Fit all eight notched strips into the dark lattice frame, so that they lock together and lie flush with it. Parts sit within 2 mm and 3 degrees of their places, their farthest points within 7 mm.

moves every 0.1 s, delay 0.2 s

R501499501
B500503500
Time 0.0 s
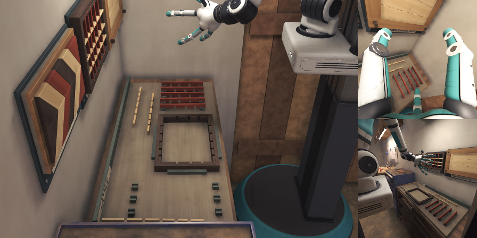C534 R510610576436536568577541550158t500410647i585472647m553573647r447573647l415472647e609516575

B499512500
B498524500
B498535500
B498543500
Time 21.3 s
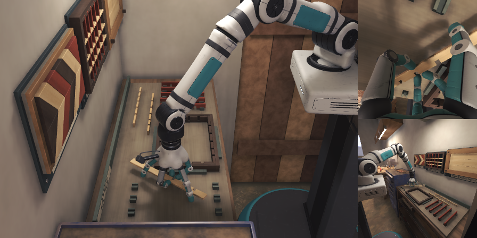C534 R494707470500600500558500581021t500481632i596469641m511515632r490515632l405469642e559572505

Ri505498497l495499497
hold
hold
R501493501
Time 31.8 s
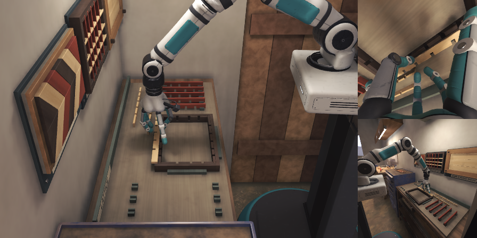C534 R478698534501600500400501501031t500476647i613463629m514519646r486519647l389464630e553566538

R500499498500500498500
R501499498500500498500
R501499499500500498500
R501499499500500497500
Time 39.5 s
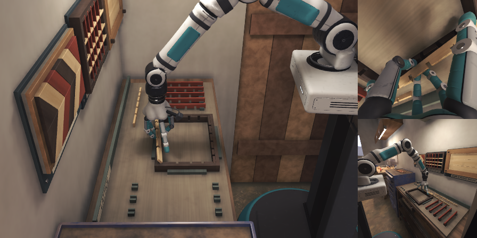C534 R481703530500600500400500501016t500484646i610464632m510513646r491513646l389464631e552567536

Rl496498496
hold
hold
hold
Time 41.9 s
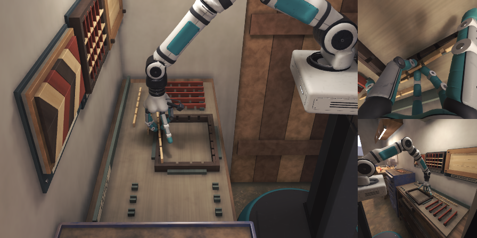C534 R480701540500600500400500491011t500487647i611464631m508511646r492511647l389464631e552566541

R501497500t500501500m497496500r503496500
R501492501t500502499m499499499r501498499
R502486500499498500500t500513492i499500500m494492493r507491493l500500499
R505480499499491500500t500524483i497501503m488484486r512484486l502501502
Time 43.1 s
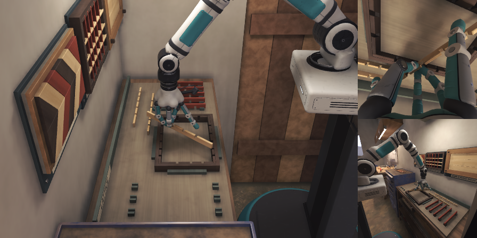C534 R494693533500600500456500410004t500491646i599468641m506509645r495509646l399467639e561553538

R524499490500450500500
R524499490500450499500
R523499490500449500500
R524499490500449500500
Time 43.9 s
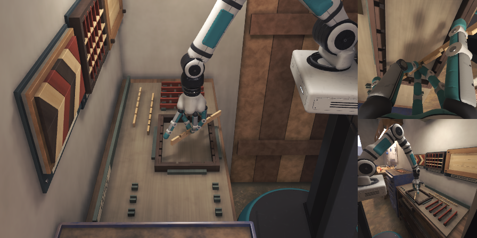C534 R513693523500600500586500450004t500491646i600467640m506509645r495509646l400467640e570545532

R516510494500467499500
R510512497499480500500
R504511499499491500500
R502506500500497500500
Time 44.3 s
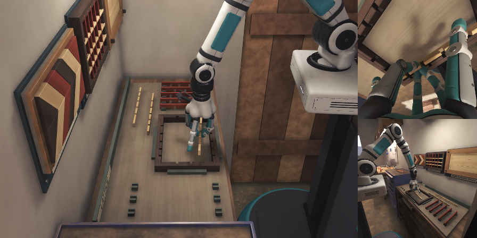C534 R520696520500600500600500497004t500491646i600467640m506509645r495509646l400467640e570545530

hold
hold
hold
Rt500527478i506498495m486480483r513479483l494498495
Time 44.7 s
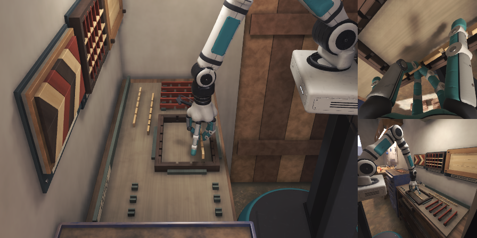C534 R520698520500600500600500500004t500491646i600467640m506509645r495509646l400467640e569546530

hold
Rl494498495
R501499501i506498495l494498495
hold
Ri506498495l494498495
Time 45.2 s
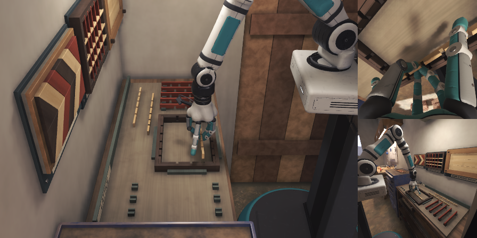C534 R520698520500600500600500500004t500491645i602467638m506509645r495509646l397466638e569546530

Ri506498495l494498495
hold
hold
R501504501504500500500
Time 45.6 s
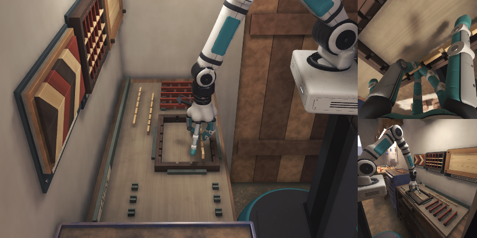C534 R520698520500600500600500500004t500491645i606465636m506509645r495509646l392465633e569546530

R501508501508500500500
R501508500
R501505501
R501504502
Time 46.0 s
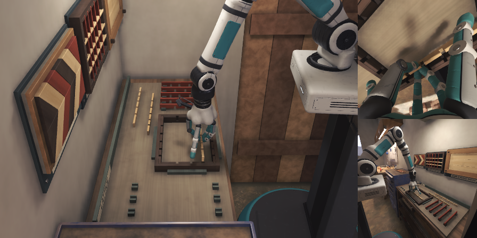C534 R520701520500600507600500500004t500491645i607465635m506509645r495509646l390464632e567549527

R501504501
R501503501
hold
hold
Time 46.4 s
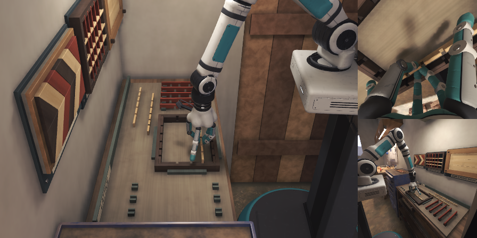C534 R520703520500600507600500500004t500491645i607465635m506509645r495509646l390464632e566550527

hold
R501504500497500500500t500515490i503499497m493489492r507489492l497499497
R501509501495500500500t500501500i501500500m501500500r499500500l499500500
R501509502495500501500t500499500
R501506501496500501500m501500500r499500500l501500501
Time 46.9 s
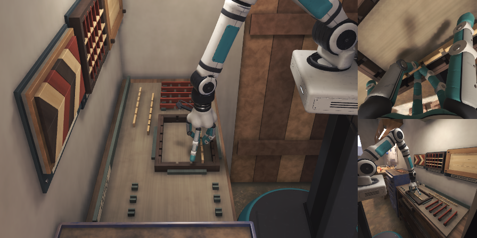C534 R520705520501600504600499500005t500491646i607465634m507509646r495509646l389464631e565551528

R501502501t500500499m501500499r499500499
Rt500500499m501501499
R501497501t500497499m501503499r499502499
R501494501r499503500
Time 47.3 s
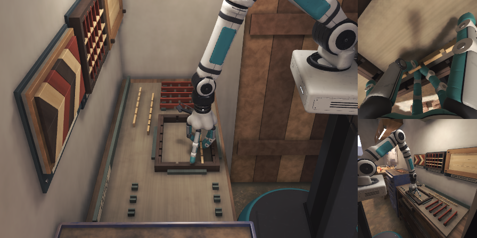C534 R520707520500600500600500500009t500488646i607465634m508511646r493511646l390464631e563552529

R501484501
R500475502500501500500i501499499m500500501r499502500l499500499
R496473507500510500500t500499501i503499497m500500501r499500500l498500498
R490477514500520500500t500498501i504499496m501500501r499500500
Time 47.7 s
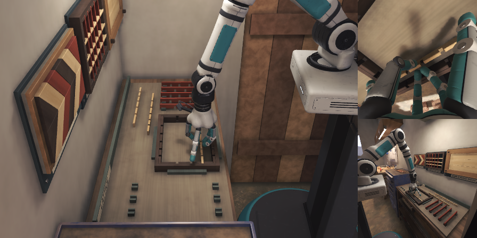C534 R520703520500600500600500499014t500486645i607465634m509513645r492513646l390464632e567548530

R483486522500532500500i504499496l497499497
R477494528500541500500
R475499531500545500500
R475499531500546501500l496499496
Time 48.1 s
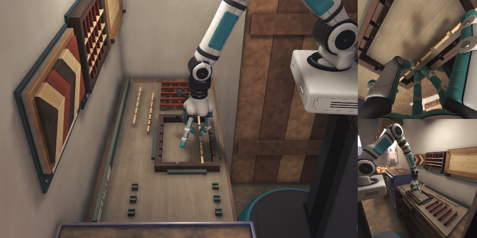C534 R514695527500600500593500464016t500484646i611464630m509513646r491513646l391465633e568546535

R476499531501546501500i501500500
R476499531502546501500
R476499531503547501500
R475499531503547501500
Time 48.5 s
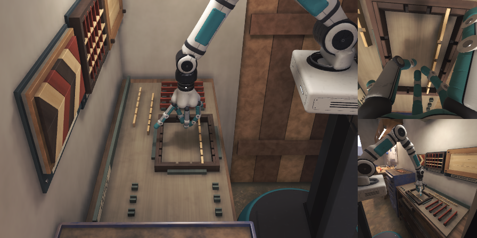C534 R503695541499600501550501413016t500484646i613463629m510513646r491513646l390465632e564550542

R475499531503546501500
R475499531503546500500
R475499531503546499500
R475499531503547499500
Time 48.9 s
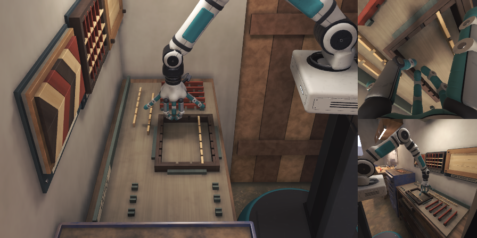C534 R492695554501600505483505402016t500484646i613464629m510513646r491513646l390465632e559557547

R475499531503547499500
R475499531503546498500
R475501531502546497500
R475504530502545496500
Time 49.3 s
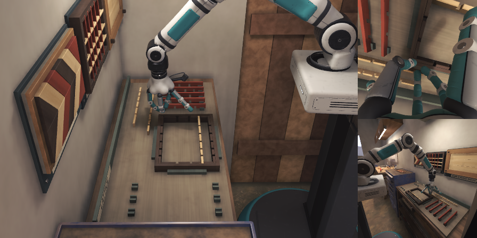C534 R481695567508599506424510436016t500484646i613464629m510513646r491513646l390465632e552567554

R480511526501538497500
R485516520501529498500
R491516512501517499500
R496513505500508499500
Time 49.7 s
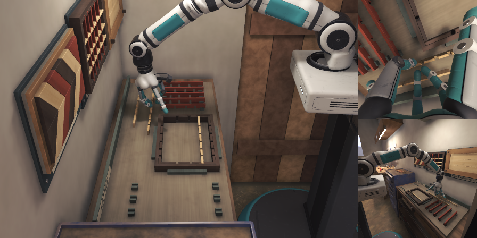C534 R472698579516599501402516490016t500484646i613464629m510513646r491513646l390465632e546585560

R500507501
R501502500500500501500
hold
R501499500
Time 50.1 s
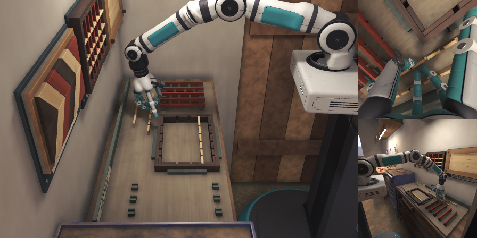C534 R470703581518598499402518502016t500484646i613464629m510513646r491513646l390465632e545590562

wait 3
R501499500
hold
hold
R500501500
R500504500
R500508500
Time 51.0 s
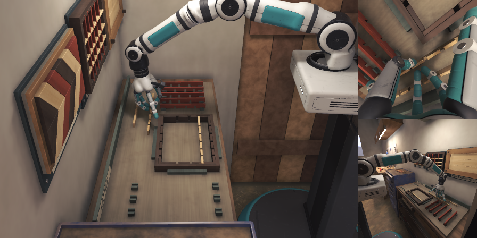C534 R470703581517599499401517502016t500484646i613464629m510513646r491513646l390465632e545590561

R501510500
R501508500
R501505500
hold
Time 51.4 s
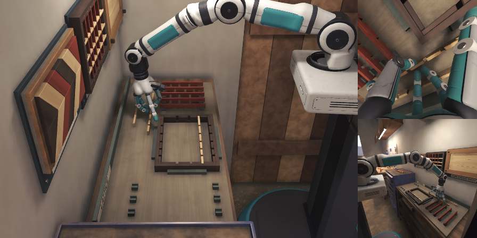C534 R469707580517598499402517502016t500484646i613464629m510513646r491513646l390465632e545593561

hold
R501499501
hold
hold
hold
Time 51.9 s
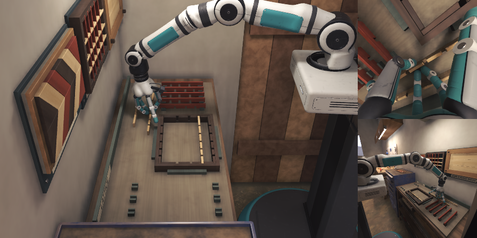C534 R469708581517599499401517502016t500484646i613464629m510513646r491513646l390465632e544594562

R501500500t500503500m498498500r501498500l497499497
Rt500504500m497497500r502497500
R501500500t500505500
Rt500505500m497496500r502496500
Rt500505500m497496500r502496500
R501498500t500499500m500499500r501498500
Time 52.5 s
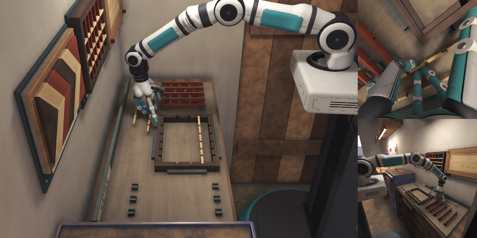C534 R469709580517599499401517502010t500488647i613464629m508511647r492511646l390465632e544594562

R501493500t500511493i499500501m494492494r506493494l499499499
R502487500t500522484i496501504m489484486r512485487l502500501
R503476499t500529477i493502506m484479480r515480481l505501504
R505469494500500501500i493502506l507502506
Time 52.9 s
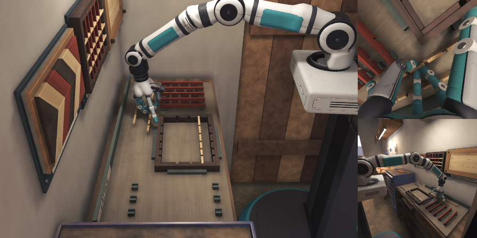C534 R469707580517599500401517502006t500489646i612464630m507509646r493509646l390464632e545592561

R512470480500500504500t500527479i494502505m486480482l506502505
R521478466500500506500t500526480i494502505l506502505
R528486456500500506500i494502505
R530493451500499506500
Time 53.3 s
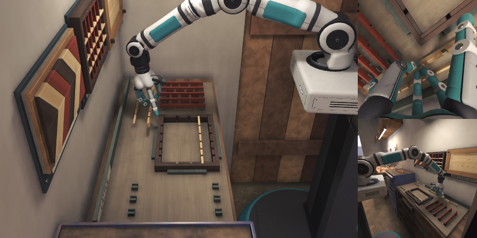C534 R473696575513599500401513502004t500491645i605466636m506508645r494509645l396466637e550575557

R530498449500499506500
R531499449500500505500
R531500450499500504500
R530501452499499503500
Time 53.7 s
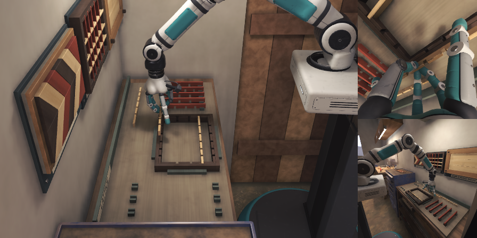C534 R484694553504600500400504501004t500491645i600468640m506508645r494509645l399467639e557559546

R525505459
R520509468
R512511481
R507511491
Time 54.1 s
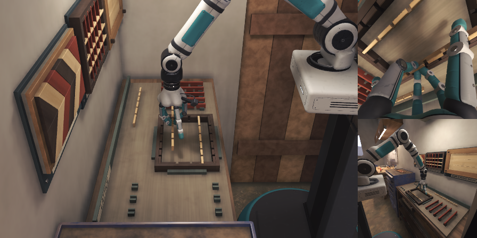C534 R496695534500600500400500500004t500491645i600468640m506508645r494509645l399467640e561554537

R502507498
hold
R501499501
hold
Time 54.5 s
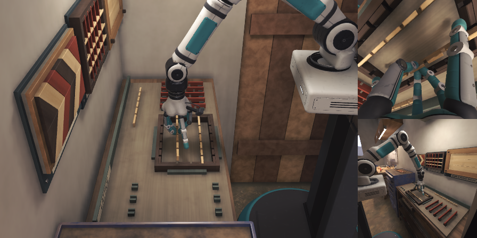C534 R498699530500600500400500500004t500491645i600468640m506508645r494509645l399467640e560556536

hold
R501500501500501499500
R500501501500502497500
R500502500500501497500
R501503500
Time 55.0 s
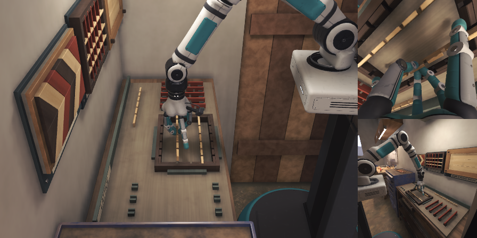C534 R498700530502600500400502501004t500491645i600468640m506508645r494509645l399467640e559556536

R501504501
R501504501
R501504501
R501504501
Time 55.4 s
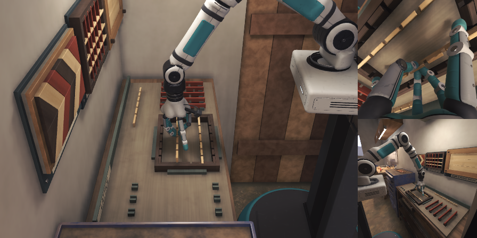C534 R498701530504600500400504502004t500491645i600468640m506508645r494509645l399467640e558558536

R501503501
hold
hold
R501504501t500522484m488482485r511483486l501500501
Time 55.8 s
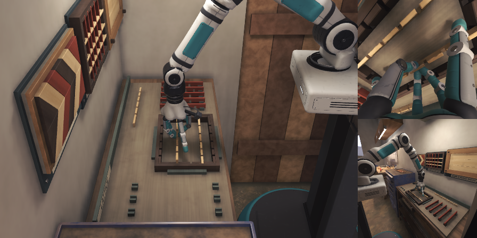C534 R498703530504600500400504502004t500491645i600468640m506508645r494509645l399467640e557559536

R501509501t500510494m495492495r505492495l501500500
R501510501t500499500m500501500r500501500l499500500
R501506501l499500499
Rm500500499r500501499
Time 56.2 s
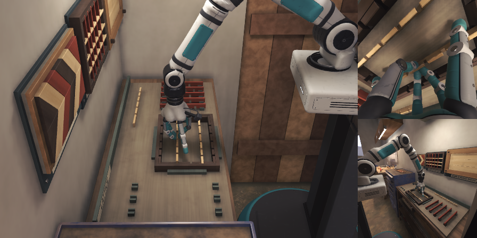C534 R498706530504600500400504502005t500490646i600468640m506509646r494509646l401468640e556561536

Rt500500499m500500499r500500499
R501498501t500499499m501501499r499501499
R501494500t500497499m501502500r499501500
R501484500
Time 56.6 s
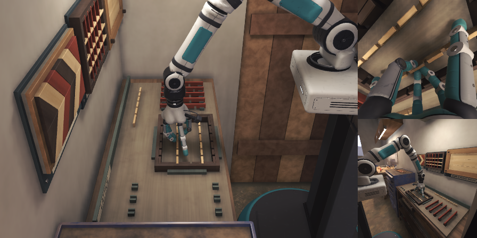C534 R498707530504600500400504502009t500488646i600468640m507510646r493511645l400467639e555562536

R500475501500502500500i501500499m501501500l499500500
R497472508500510500500t500498501i507498495m501501501r499501501l494498495
R492475515500519500500m501501501r498502501l491497493
R485485524500531500500t500498501i509497493m501502501l492497493
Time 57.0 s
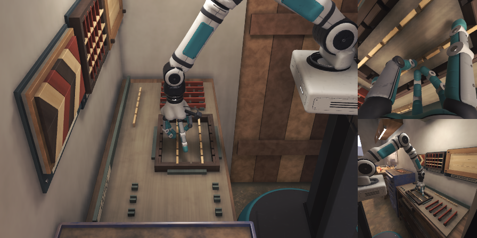C534 R498700530504600500400504504013t500485645i600468640m508512646r492511645l399467639e559556537

R481494530500541500500i507498494m501501500l493498494
R480499533500545499500t500499501i505498495l495499496
R479499533499546499500i504499496
R480499534498546499500i504499496l498499498
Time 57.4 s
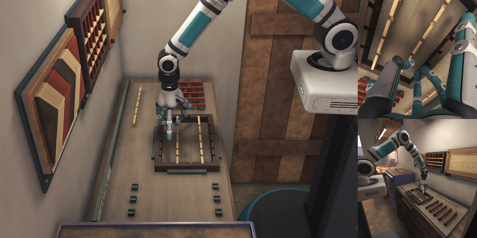C534 R491695541503600498414504552017t500484646i609465633m509513646r490513646l390464632e558558543

R480499534498546499500i502499498
R480499534498546500500
R480499534497546500500i502499498
R480499534496546500500i504499496
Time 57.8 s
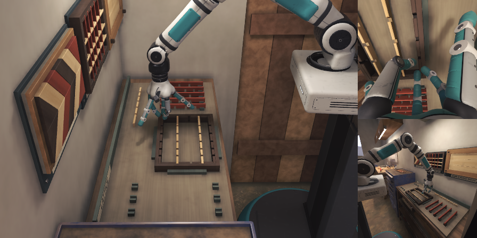C534 R482695555503600493467507594017t500483647i609465633m510513646r490513646l388463630e554564552

R480499533495546501500
R480499533495546502500
R481499533495546503500i502499498
R480499533495546505500
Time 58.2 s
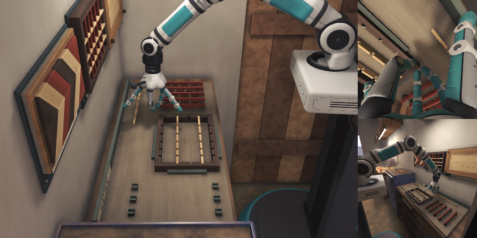C534 R472695569496599487534513593017t500483647i609465633m510513646r490513646l387463629e553569561

R480500533495546506500
R481501532495545508500i504499496
R482503530497544508500
R485509526498538507500
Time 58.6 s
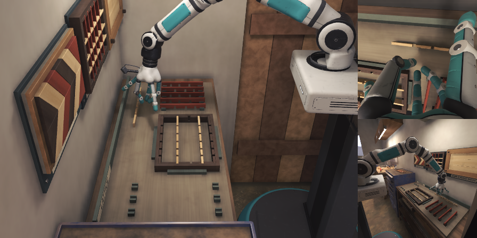C534 R463695583480597488584523550017t500483647i608465633m510513646r490513646l387463629e553572567

R488515519499529507500
R493517511500518505500
R498514505501508502500
R500507501
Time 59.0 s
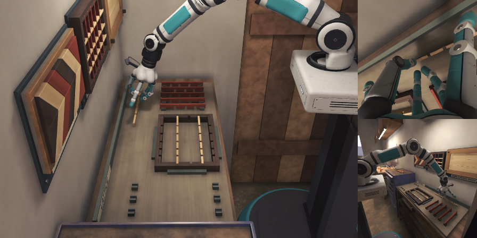C534 R456700593467594498594533502017t500483647i609465633m510513646r490513646l387463629e552576569

hold
hold
hold
R500501500
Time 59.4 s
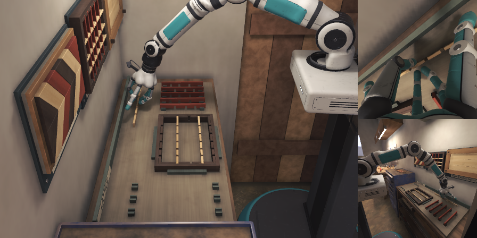C534 R456703594466594501594534499017t500483647i609465633m510513646r490513646l387463629e551578569

R500504500
R501508500
R501511500
R501510500
R501506500
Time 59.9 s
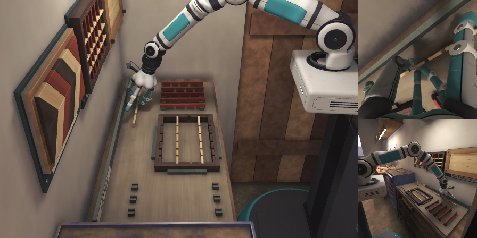C534 R456706594466594501594534499017t500483647i609465633m510513646r490513646l387463629e550580569

hold
R501500500
hold
hold
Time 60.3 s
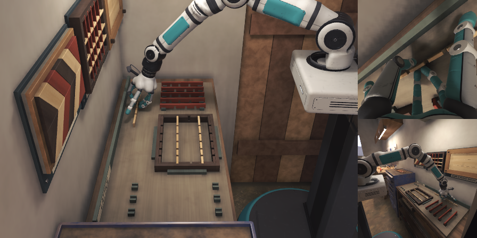C534 R456708594466594501594534499017t500483647i609465633m510513646r490513646l387463629e550582569

R501500500t500502500i504498496m499499500r501499500
Rt500505500m497496500r503496500
Rt500505500
Rt500506500m497496500r503496500
Rm497496500r503496500
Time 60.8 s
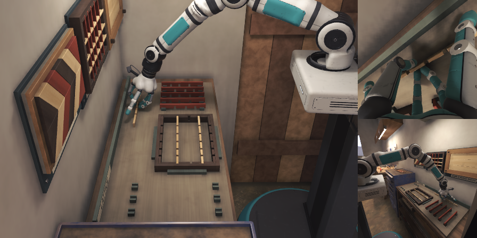C534 R455709594466594501594534499011t500487647i610464632m508511647r492511647l387463629e550582569

Rt500506496m497496497r503496497
R501493501t500517488i500501500m491488490r509488490l504502504
R501485500t500526479i497501503m486480482r514481482l506502505
R503473498500498500500t500527479i494502505m485479481r515479481l506502505
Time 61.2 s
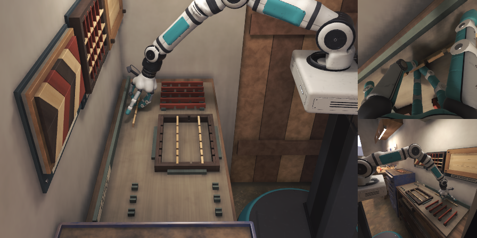C534 R456708594466594500594534499006t500490646i610464632m507509646r493509646l388463630e550581569

R506465495500492498500i494502505l506502505
R513469487500479496500t500525481i495502504l506502505
R520479478501467493500i495501503l506502505
R524490472503460492500i497501502l506502504
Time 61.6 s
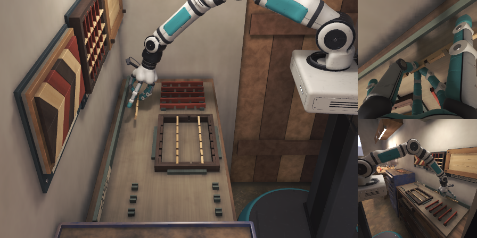C534 R458696591469595496594531513004t500491645i603466637m506509646r494509645l395466636e553572568

R525496470504457492500i498501502l506502504
R526499469504456493500i495502503l506502504
R526499470504456495500i496501502l506502504
R526499470505457496500i499500500
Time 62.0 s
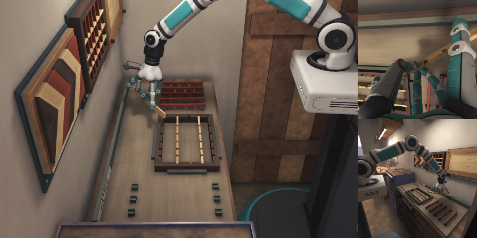C534 R469693578485598487571520567004t500491645i600468640m506509646r494509645l402468641e555568564

R527499470505457497500
R526499469505457498500
R527499469505457499500
R527499470505457500500
